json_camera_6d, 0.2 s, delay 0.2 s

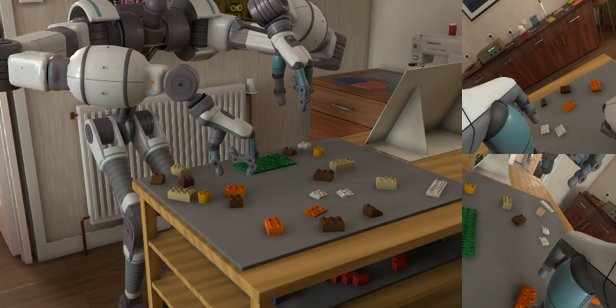R 10 37 1355, 3 94 33, 99 1 -11, 34, tips 22 20 153, 22 95 155, 8 54 93. L 152 -131 1365, 2 95 32, -59 -25 77, 34, tips 22 -20 153, 22 -95 155, 8 -54 93. Base. Camera 546, -2 -95 -32
{"right": {"position": [0.010, 0.037, 1.355], "rotation": [0.110, -0.328, 0.938, 0.993, 0.009, -0.114], "gripper": 0.034, "thumb": [0.022, 0.020, 0.153], "index": [0.022, 0.095, 0.155], "middle": [0.008, 0.054, 0.093]}, "left": {"position": [0.152, -0.131, 1.365], "rotation": [-0.807, 0.207, -0.553, -0.590, -0.246, 0.769], "gripper": 0.034, "thumb": [0.022, -0.020, 0.153], "index": [0.022, -0.095, 0.155], "middle": [0.008, -0.054, 0.093]}, "base": [0.000, 0.000, 0.000]}

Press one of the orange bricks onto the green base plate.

{"right": {"position": [0.012, 0.038, 1.353], "rotation": [0.104, -0.317, 0.943, 0.994, 0.009, -0.107], "gripper": 0.035, "thumb": [0.022, 0.019, 0.153], "index": [0.021, 0.095, 0.155], "middle": [0.008, 0.054, 0.093]}, "left": {"position": [0.152, -0.133, 1.364], "rotation": [-0.807, 0.207, -0.553, -0.590, -0.244, 0.769], "gripper": 0.034, "thumb": [0.022, -0.021, 0.153], "index": [0.022, -0.095, 0.155], "middle": [0.008, -0.054, 0.092]}, "base": [0.000, 0.000, 0.000]}
